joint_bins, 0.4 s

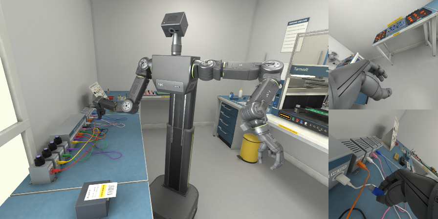R joints 26 3 86 90 -53 -69 58, 176 -627 891, 6 -7 -100, -77 -64 0, 9, tips 11 27 105, 19 49 106, 5 50 106, -9 36 47, -18 35 43. L joints 58 99 -89 114 39 -63 112, 361 561 1030, 8 -3 -100, -29 -96 0, 26, tips 13 -20 104, 20 -59 106, 5 -59 105, -8 -34 56, -18 -33 50. Torso joints 882. Base. Camera 1001 463 1394, -83 -46 -31, -50 87 4

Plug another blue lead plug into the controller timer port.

128 130 129 126 129 128 128 0 128 128 128 128 128 128 128 128 128 128 128 128 128 128 128 128 129 128 131 127 126 130 81 128 128 128 128 128 128 128 128 128 128 128 128 128 128 128 128 146 150 131
